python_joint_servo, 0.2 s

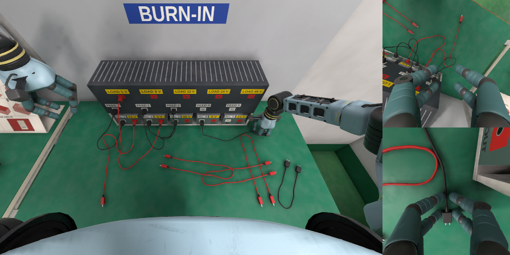R joints 81 47 -118 70 96 -55 23, 518 -346 15, 0 -1 -100, 100 1 0, 6, tips 19 -10 131, 19 13 131, -19 19 132, -19 -15 131. L joints 107 81 -87 116 102 -107 -28, 389 350 347, 0 0 -100, -42 91 0, 29, tips 19 23 131, 19 -23 131, -19 -22 131, -19 23 131. Torso joints 763. Base. Head 0 57. Camera 124 1 650, 55 0 -84, 0 -100 0
right.servo_j([1.410, 0.818, -2.051, 1.226, 1.667, -0.967, 0.402])
right.gripper.move(0.006)
right.move_thumb(0.019, -0.010, 0.131)
right.move_index(0.019, 0.013, 0.131)
right.move_middle(-0.019, 0.019, 0.132)
right.move_ring(-0.019, -0.015, 0.131)
left.servo_j([1.873, 1.408, -1.512, 2.021, 1.779, -1.868, -0.490])
left.gripper.move(0.029)
left.move_thumb(0.019, 0.023, 0.131)
left.move_index(0.019, -0.023, 0.131)
left.move_middle(-0.019, -0.022, 0.131)
left.move_ring(-0.019, 0.023, 0.131)
torso.move(0.763)
base.move(0.000, 0.000, 0.000)
head.move(-0.001, 0.988)

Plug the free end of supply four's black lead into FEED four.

right.servo_j([1.407, 0.816, -2.051, 1.221, 1.671, -0.969, 0.398])
right.gripper.move(0.000)
right.move_thumb(0.019, -0.005, 0.131)
right.move_index(0.019, 0.009, 0.131)
right.move_middle(-0.019, 0.016, 0.131)
right.move_ring(-0.019, -0.015, 0.130)
left.servo_j([1.873, 1.407, -1.512, 2.020, 1.779, -1.868, -0.490])
